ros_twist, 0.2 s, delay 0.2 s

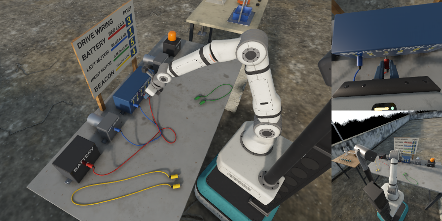R 621 227 55, 49 14 -86, 28 -96 0, 13. Base. Camera 13 724 852, 44 -47 -77, -74 -68 -1

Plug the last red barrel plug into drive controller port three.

twist: {linear: {x: 0.034, y: 0.011, z: 0.001}, angular: {x: 0.00, y: 0.00, z: 0.00}}
gripper: {position: 0.000}
cmd_vel: {linear: {x: 0.000, y: 0.000}, angular: {z: 0.00}}
